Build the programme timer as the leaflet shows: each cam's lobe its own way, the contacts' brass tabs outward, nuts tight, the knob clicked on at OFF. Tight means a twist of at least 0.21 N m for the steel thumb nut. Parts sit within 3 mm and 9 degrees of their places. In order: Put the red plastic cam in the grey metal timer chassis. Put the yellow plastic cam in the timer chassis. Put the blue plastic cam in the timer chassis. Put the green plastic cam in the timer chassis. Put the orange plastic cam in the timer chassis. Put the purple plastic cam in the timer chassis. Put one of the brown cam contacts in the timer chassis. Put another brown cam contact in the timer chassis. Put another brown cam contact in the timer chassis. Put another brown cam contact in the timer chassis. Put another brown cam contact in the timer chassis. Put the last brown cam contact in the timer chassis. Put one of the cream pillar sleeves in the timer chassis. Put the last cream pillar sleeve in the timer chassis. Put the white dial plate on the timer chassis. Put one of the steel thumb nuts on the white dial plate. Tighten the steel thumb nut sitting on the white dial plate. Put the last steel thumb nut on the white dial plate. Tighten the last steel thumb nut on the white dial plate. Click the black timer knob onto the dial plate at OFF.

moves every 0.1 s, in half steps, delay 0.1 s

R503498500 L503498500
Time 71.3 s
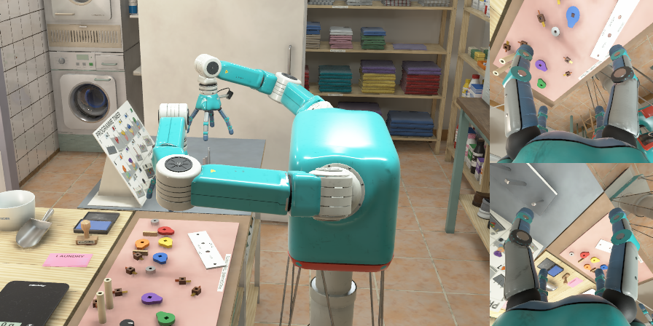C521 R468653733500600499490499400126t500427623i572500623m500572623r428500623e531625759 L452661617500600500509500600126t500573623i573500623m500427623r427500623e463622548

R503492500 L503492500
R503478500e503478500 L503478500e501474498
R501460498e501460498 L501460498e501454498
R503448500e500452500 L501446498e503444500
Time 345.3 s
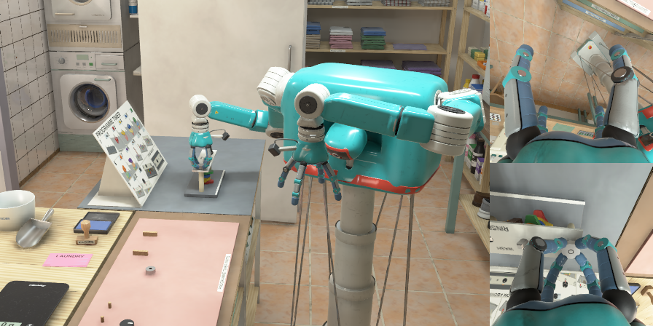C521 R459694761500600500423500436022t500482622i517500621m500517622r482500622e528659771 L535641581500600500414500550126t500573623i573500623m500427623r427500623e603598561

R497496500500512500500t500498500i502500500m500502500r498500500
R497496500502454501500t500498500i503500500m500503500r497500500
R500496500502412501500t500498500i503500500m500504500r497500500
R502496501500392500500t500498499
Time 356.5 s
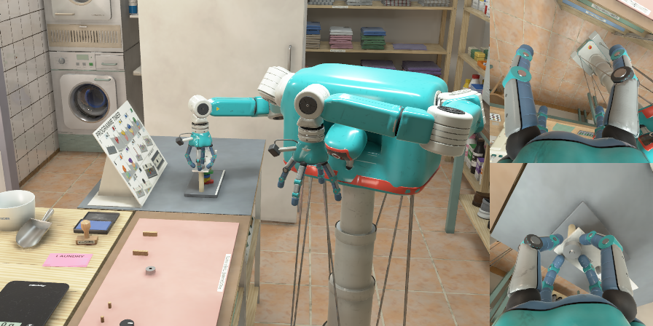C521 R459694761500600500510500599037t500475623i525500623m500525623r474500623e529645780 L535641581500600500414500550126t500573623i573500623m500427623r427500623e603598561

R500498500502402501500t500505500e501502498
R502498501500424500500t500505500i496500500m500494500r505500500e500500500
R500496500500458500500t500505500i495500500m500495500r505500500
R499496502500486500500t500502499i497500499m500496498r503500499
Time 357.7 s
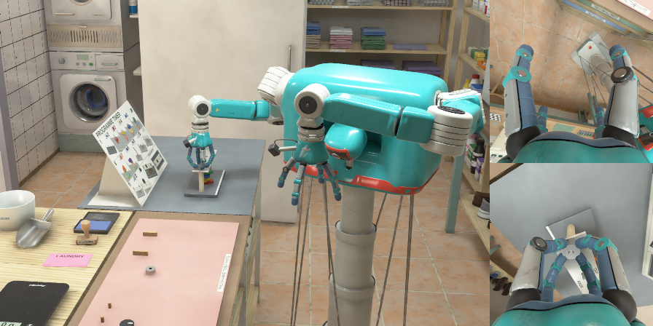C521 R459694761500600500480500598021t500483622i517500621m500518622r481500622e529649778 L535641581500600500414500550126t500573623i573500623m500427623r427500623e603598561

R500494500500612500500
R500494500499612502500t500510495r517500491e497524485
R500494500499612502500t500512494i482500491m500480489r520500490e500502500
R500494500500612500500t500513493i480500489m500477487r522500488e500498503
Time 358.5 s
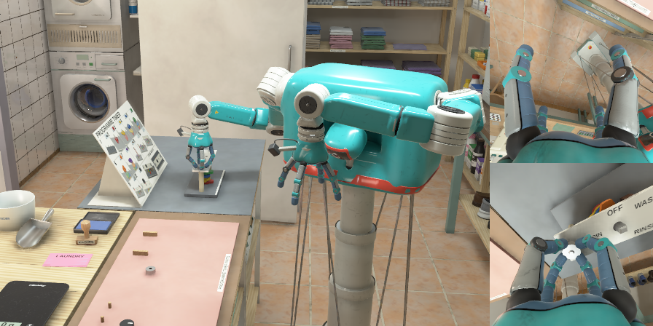C521 R459695762500600500600500509021t500484622i517500622m500518623r482500622e528657773 L535641581500600500414500550126t500573623i573500623m500427623r427500623e603598561

R500494497499612502500t500513493i480500488m500477486r521500488e500504497
R500494497499612502500m500477487e498502499
R498494496499610502500m500478487e499498502
R497494497499602502500e496502499
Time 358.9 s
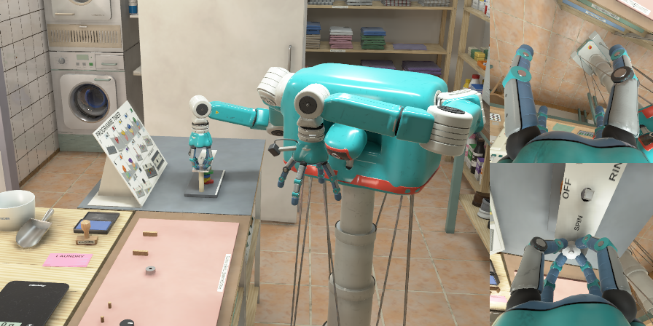C521 R459695762500600500573500432021t500483622i517500621m500518622r482500622e529657773 L535641581500600500414500550126t500573623i573500623m500427623r427500623e603598561

R497494497499592502500e499498502
R497494497499582502500r519500489
R498494499500572500500i479500488e497500500
R498494499500564500500e498494506
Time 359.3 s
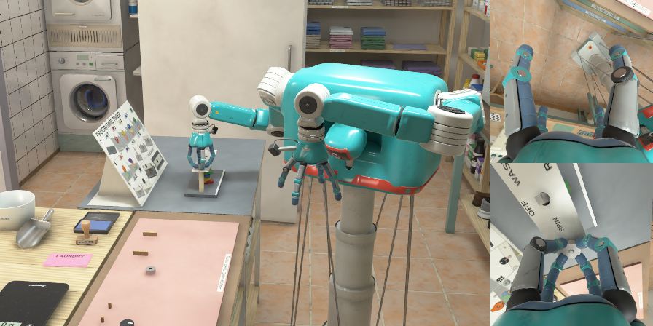C521 R459695761500600500517500401022t500482622i518500622m500518622r483500621e529658772 L535641581500600500414500550126t500573623i573500623m500427623r427500623e603598561

R498496499500558500500t500516491i478500487m500478487r518500490
R501496498497550500500i476500486m501478487e500502497
R500496500499538502500i475500485m501478487r518500490e502490507
R500496500500522500500t500518490m501479488r519500489
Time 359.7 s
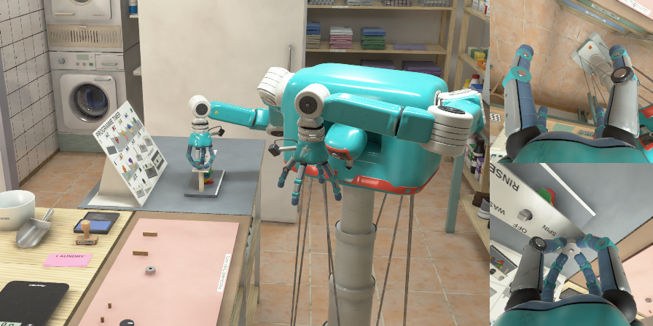C521 R459694761500600500478500402021t500481622i518500622m500515621r484500621e528658773 L535641581500600500414500550126t500573623i573500623m500427623r427500623e603598561

Rt500519489i474500484m501479488r520500489
R500496503m501479488r520500488
Ri474499484m502480488r520499488
R500496503500506500500i474499484m502480488r520499489
R500496503500526500500i475499484m502480488r520499489
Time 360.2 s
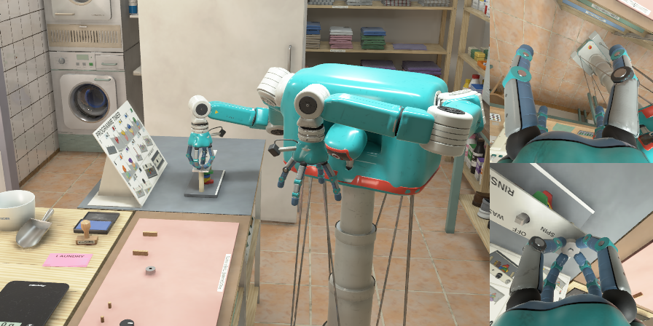C521 R459694761500600500473500404021t500481623i518500622m500515621r484500621e528657773 L535641581500600500414500550126t500573623i573500623m500427623r427500623e603598561

R500496503500552500500i475499484m502480488r520499489e501502498
R500496503499574502500i475498484m502480488r520498489e503502497
R499496502499588502500t500520489i475498484m502478487r520498488
R501496498500582500500i473498484m503477486r519498489
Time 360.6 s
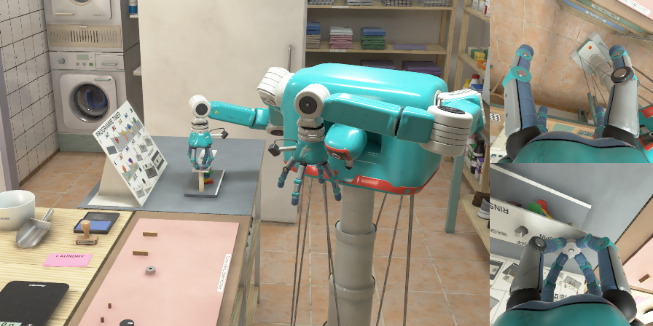C521 R459694761500600500443500418021t500482622i519500622m500516622r485500621e528657773 L535641581500600500414500550126t500573623i573500623m500427623r427500623e603598561

R498496499500564500500i472498483m503476486r521498488
R502496501500538500500i474498484m503479487r522498488
Ri475498484m503479487r521497487
Rt501519489i476497485m503479487r521497488
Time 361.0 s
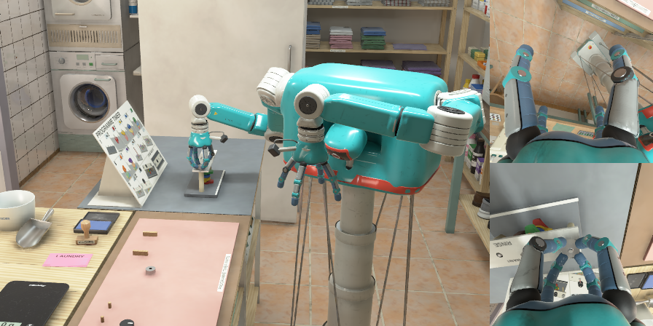C521 R459694761500600500412500452021t500481622i517500621m500516622r483500622e528662769 L535641581500600500414500550126t500573623i573500623m500427623r427500623e603598561

Ri477497486m503479488r520497489
Rt500514492i482498490m502484491r515498492
Rt500505498i493499497m501494498r506499498
Rt500499500i501500500m500501500r499500500
Rt500498500i502500500m500502500r498500500
Rt500497500i503500500m500503500r497500500
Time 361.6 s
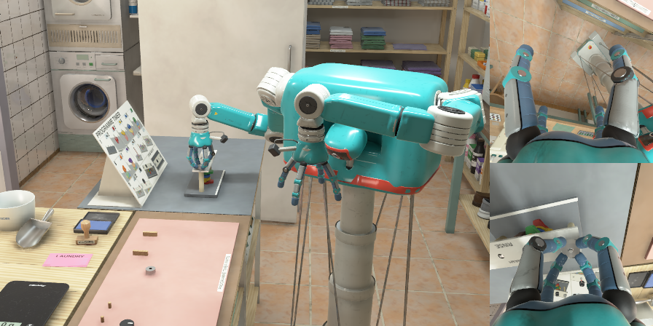C521 R459694761500600501412500453024t500480623i518500622m500517623r482500622e528663769 L535641581500600500414500550126t500573623i573500623m500427623r427500623e603598561

Rt500496500i503500500m500503500r496500500
R500498500t500494500i507500500m500508500r493500500
Ri506500501
Ri505500501r495500500
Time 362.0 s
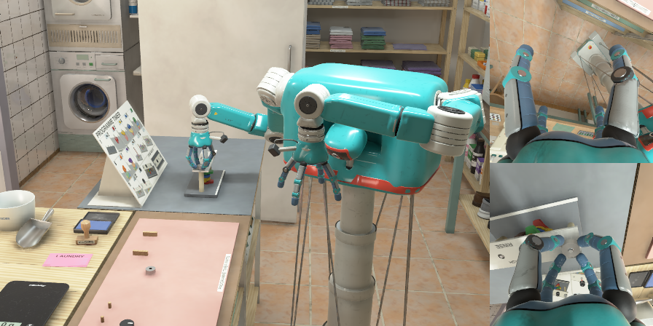C521 R459694761500600501412500453030t500477623i521500622m500520623r479500622e528663768 L535641581500600500414500550126t500573623i573500623m500427623r427500623e603598561

Rm500503501r497500501
R499492502
R490472505
R477454502500496500500t500499500i502500500m500502500r499500500e467480520
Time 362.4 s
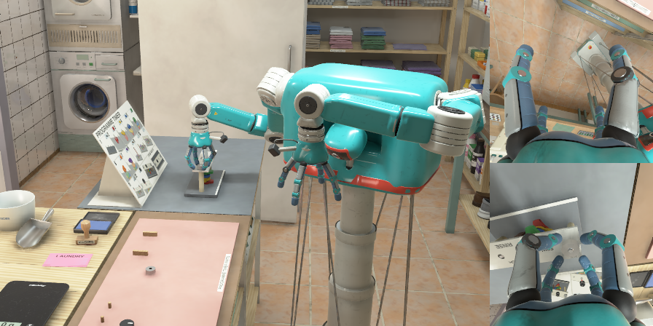C521 R459694761500600501412500453041t500473623i527500623m500527623r473500623e527663769 L535641581500600500414500550126t500573623i573500623m500427623r427500623e603598561

R450462473500488500500r499500500e438468526
R426480436498482499500m500501500e411464524
R426496405498476499500e404474507
R440506388500472500500e408498484
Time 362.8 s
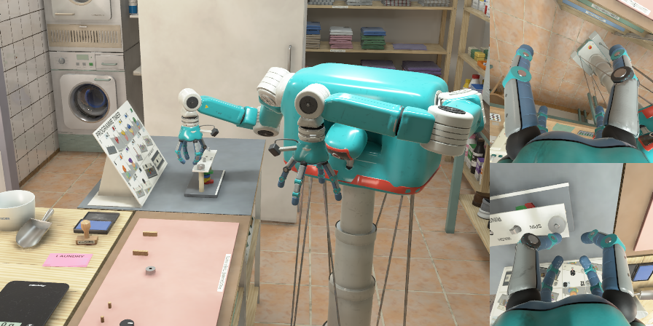C521 R448687755500600500416500446043t500472623i528500623m500529623r472500623e514657773 L535641581500600500414500550126t500573623i573500623m500427623r427500623e603598561

R454510382499470502500e415518464
R461512380499468502500e418526451
R468512378500466500500e422524444
R475512376500466500500e424522438
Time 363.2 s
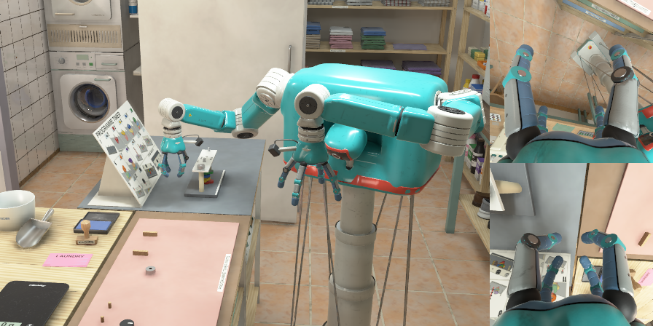C521 R437690729500600500430500429043t500472623i529500623m500529623r472500623e495659766 L535641581500600500414500550126t500573623i573500623m500427623r427500623e603598561

R482510374499466502500e428518436
R487510373499464502500e432514432
R490510373500462500500
R493512373498462499500
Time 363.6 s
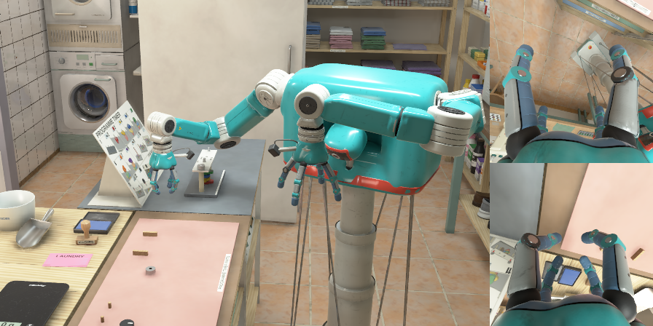C521 R432693702500600501451501413043t500472623i529500623m500529623r472500623e479663752 L535641581500600500414500550126t500573623i573500623m500427623r427500623e603598561

R496512375497464500500
R499512375499466502500
R500514374499466502500
R501514372500466500500
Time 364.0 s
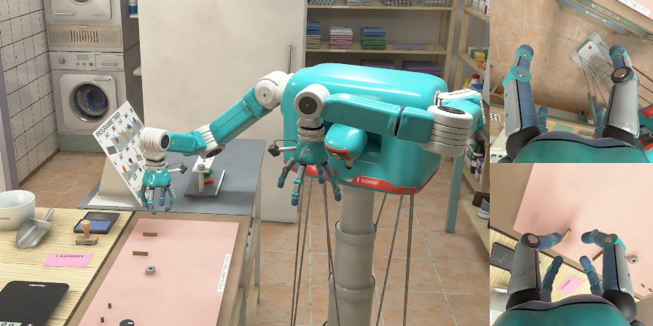C521 R431697674500600501476501403043t500472623i529500623m500529623r472500623e466664733 L535641581500600500414500550126t500573623i573500623m500427623r427500623e603598561

R501514372498468499500
R500514374497470500500
R497516377499472502500
R497516384499476502500
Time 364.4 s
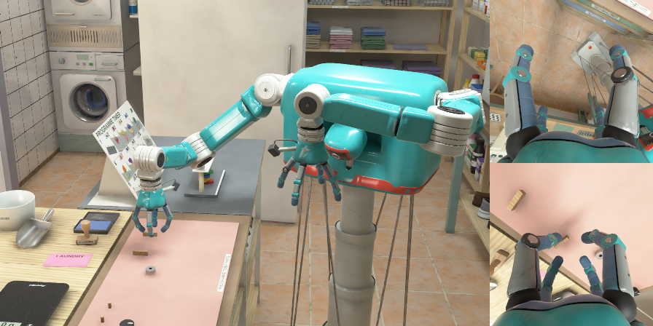C521 R431701646500600500501500400043t500472623i529500623m500529623r472500623e459663710 L535641581500600500414500550126t500573623i573500623m500427623r427500623e603598561

R497514408499484502500
R498514435499488502500
R499508467
R501502493
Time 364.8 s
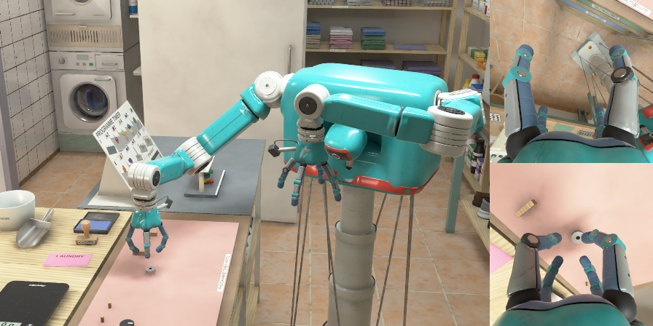C521 R430705625500600501515501401043t500472623i529500623m500529623r472500623e458661691 L535641581500600500414500550126t500573623i573500623m500427623r427500623e603598561

hold
R500498503
R502498501
hold
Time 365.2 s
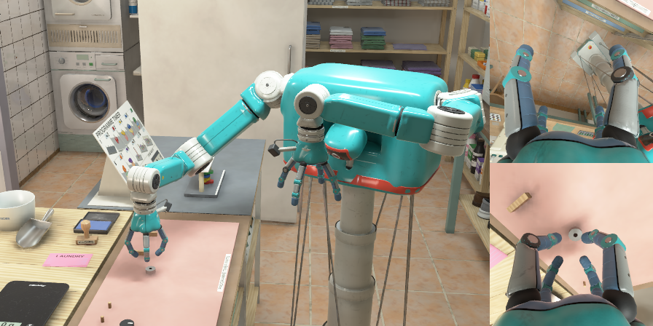C521 R430706624500600500515500401043t500472623i529500623m500529623r472500623e459661690 L535641581500600500414500550126t500573623i573500623m500427623r427500623e603598561

hold
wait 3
R500496503
hold
hold
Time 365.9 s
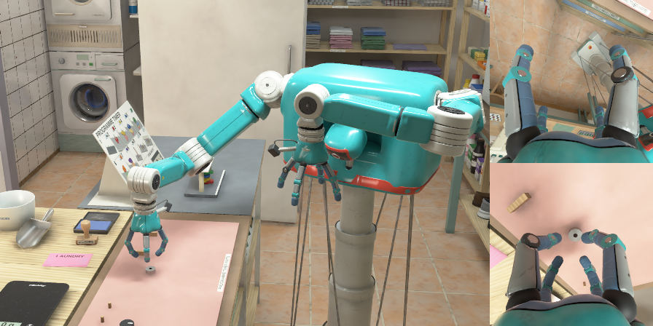C521 R430706624500600500515500401043t500472623i529500623m500529623r472500623e459661690 L535641581500600500414500550126t500573623i573500623m500427623r427500623e603598561

hold
R510524501500494500500
R516550500501490498500e518522500
R513552500501492498500
R506536500
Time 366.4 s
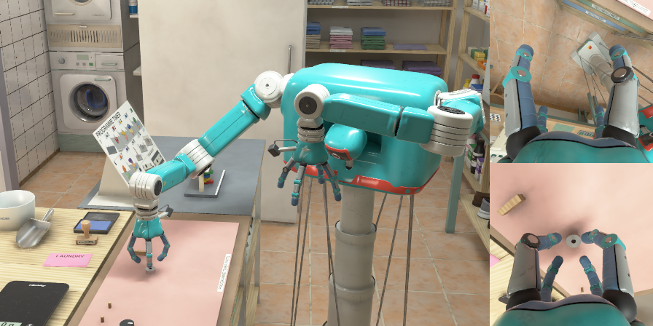C521 R432712624500600501519501402043t500472623i529500623m500529623r472500623e460663690 L535641581500600500414500550126t500573623i573500623m500427623r427500623e603598561

R502518501
Rt500503500i497500500m500495500r504500500
R502498501t500510500i489500500m500489500r511500500
Rt500506498i491500497m500490496r510500497
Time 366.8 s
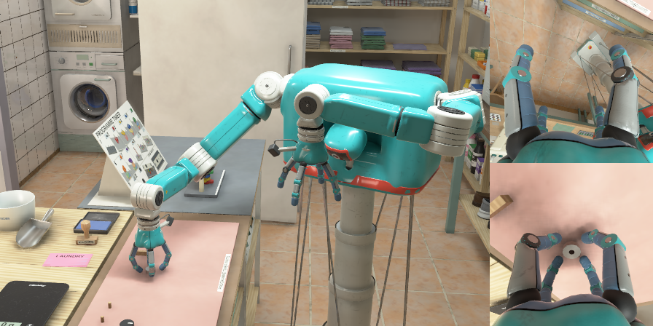C521 R432718624500600501520501402042t500472623i528500623m500528623r472500623e462665689 L535641581500600500414500550126t500573623i573500623m500427623r427500623e603598561

Rt500501501i499500501m500497500r502500500
Rt500503501i497500501m500497500r503500500
Rt500502501
Rt500504500i496500500
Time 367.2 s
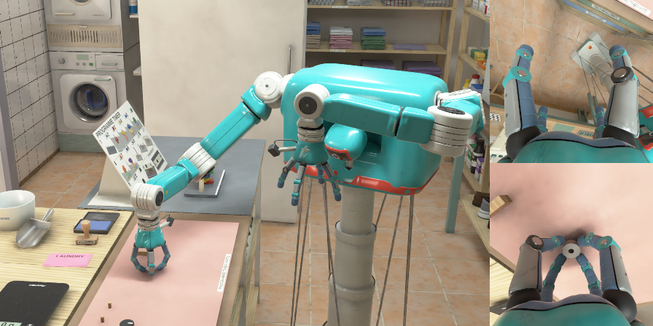C521 R433718624500600501520501402029t500478623i522500623m500520623r479500623e462665689 L535641581500600500414500550126t500573623i573500623m500427623r427500623e603598561

Rt500509496i487500494m500487495r513500495
Rt500512495i484500492m500483492r516500492
Rt500510495i486500493m500485493
Rt500509496i487500494m500487493r513500494
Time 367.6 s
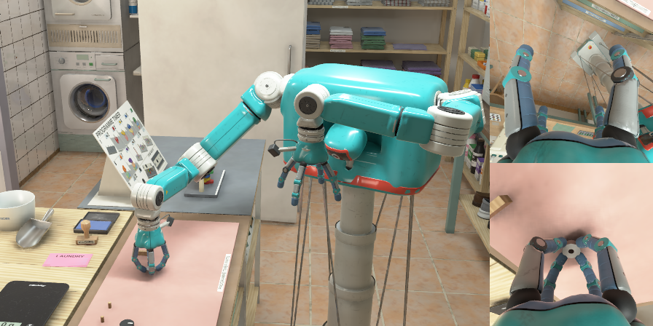C521 R433718624500600501520501402022t500482623i518500622m500517623r482500623e462665689 L535641581500600500414500550126t500573623i573500623m500427623r427500623e603598561

Rt500508496i488500495m500487494r512500495
hold
R499494502r512500494
R499490502i488500494
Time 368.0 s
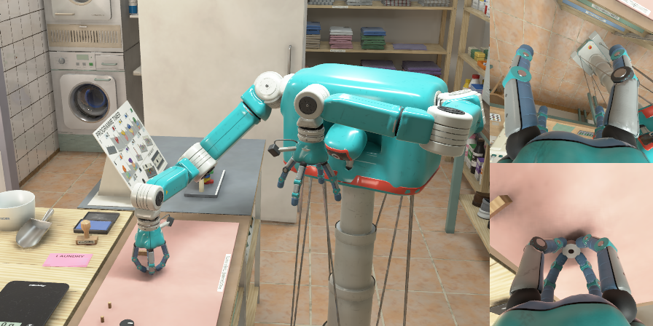C521 R433718624500600501520501402022t500482623i518500622m500517623r482500623e462665689 L535641581500600500414500550126t500573623i573500623m500427623r427500623e603598561

R502484501
R503474503
R502456510500496500500
R503436521498492499500t500510495i486500493m500486492r514500493
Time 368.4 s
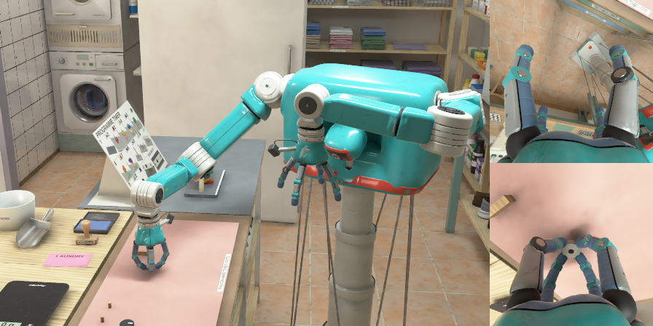C521 R433716624500600501521501402022t500482623i518500622m500517623r482500622e461664690 L535641581500600500414500550126t500573623i573500623m500427623r427500623e603598561

R510422553500482500500m500485492
R517420585500474500500i485500493r515500492e474478589
R520434612500466500500t500512494i484500492m500483491r517500491e468460620
R522454624500462500500i483500491m500482491e472444637
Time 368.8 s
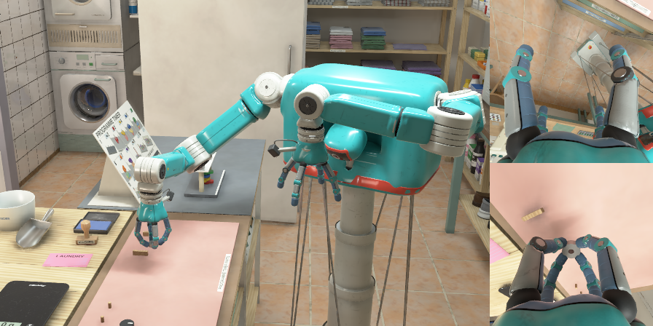C521 R434700634500600500532500405022t500482622i518500622m500517622r483500622e457661702 L535641581500600500414500550126t500573623i573500623m500427623r427500623e603598561

R524470631501460498500e483428643
R526478633503458497500e500424642
R526484633500456497500
R526486633500454497500e539434630
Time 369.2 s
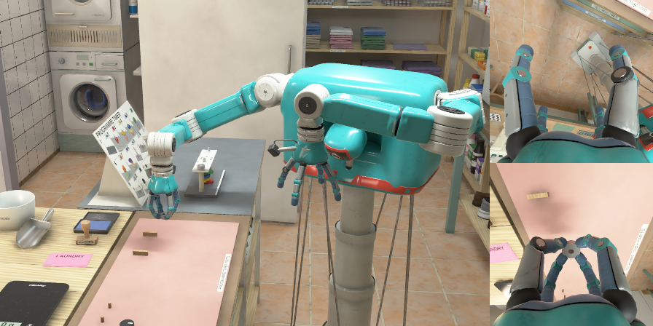C521 R439693661500600500559501419022t500482622i518500622m500517622r483500622e453646732 L535641581500600500414500550126t500573623i573500623m500427623r427500623e603598561

R524486629501452498500e556450619
R523486627500452500500e571460608
R523488630500452500500
R523488630502450501500
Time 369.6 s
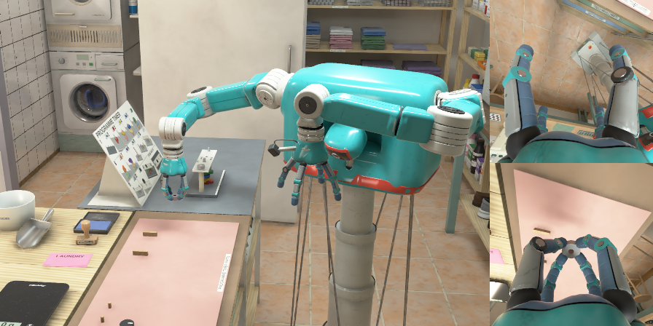C521 R443690686500600500581500441021t500482622i518500622m500517622r483500622e465635759 L535641581500600500414500550126t500573623i573500623m500427623r427500623e603598561

R523486630502450501500e606470585
R522486632502450501500e626508571
R519486632502450501500e636540550
R522488632503448500500e633552529
